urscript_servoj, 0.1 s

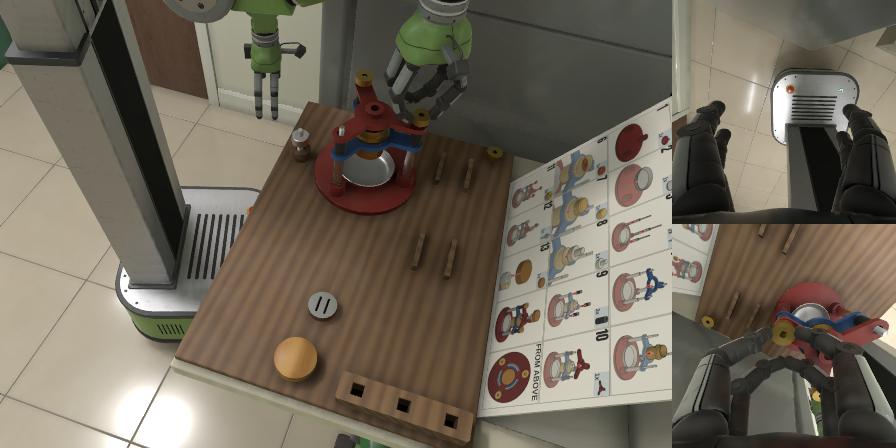R joints 9 -23 80 56 119 149 -84, 465 -258 1035, 0 0 -100, -97 -23 0, 21, tips 19 -19 146, 18 18 146, -18 6 142, -18 -5 142. L joints -16 -29 1 94 158 78 -96, 208 161 695, 0 0 -100, 0 -100 0, 126, tips 18 74 147, 18 -74 147, -18 -74 147, -18 74 147. Torso joints 829. Base. Camera 302 -825 1526, 6 58 -81, 100 -2 6
servoj([0.1592, -0.4041, 1.3959, 0.9848, 2.0745, 2.6083, -1.4598]) # right
rq_move(212) # right
set_thumb([0.019, -0.019, 0.146]) # right
set_index([0.018, 0.018, 0.146]) # right
set_middle([-0.018, 0.006, 0.142]) # right
set_ring([-0.018, -0.005, 0.142]) # right
servoj([-0.2774, -0.5131, 0.0155, 1.6492, 2.7573, 1.3616, -1.6785]) # left
rq_move(0) # left
set_thumb([0.018, 0.074, 0.147]) # left
set_index([0.018, -0.074, 0.147]) # left
set_middle([-0.018, -0.074, 0.147]) # left
set_ring([-0.018, 0.074, 0.147]) # left
set_torso([0.829])
set_base([0.000, 0.000, 0.0000])

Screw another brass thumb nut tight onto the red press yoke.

servoj([0.1571, -0.3530, 1.3683, 0.9656, 2.0680, 2.6165, -0.9237]) # right
rq_move(242) # right
set_thumb([0.019, -0.002, 0.139]) # right
set_index([0.018, -0.008, 0.135]) # right
set_middle([-0.018, -0.005, 0.137]) # right
set_ring([-0.018, 0.006, 0.137]) # right
servoj([-0.2782, -0.5170, 0.0179, 1.6556, 2.7552, 1.3671, -1.6796]) # left
set_torso([0.828])
set_base([0.000, 0.000, -0.0001])
